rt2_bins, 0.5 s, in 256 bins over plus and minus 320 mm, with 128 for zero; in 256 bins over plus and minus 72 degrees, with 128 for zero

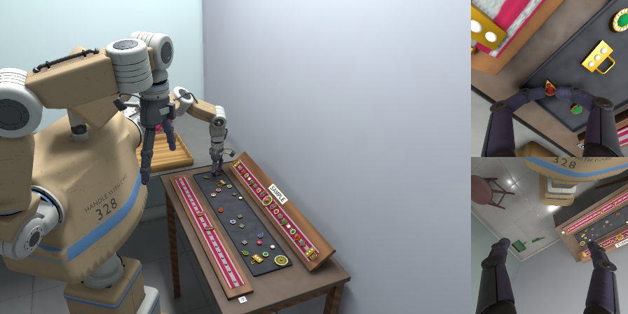R 280 -98 540, 0 0 -100, 0 100 0, 126, tips 0 -74 146, 0 74 147. L 187 709 7, 0 0 -100, -7 -100 0, 13, tips 0 16 130, 0 -13 130. Base. Camera 589 -758 947, -18 85 -49, 97 22 2

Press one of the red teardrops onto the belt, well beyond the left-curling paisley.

0 128 128 128 128 128 128 0 128 128 128 128 128 128 126 124 140 128 128 112 255 128 126 128 128 129 128 128 128 128
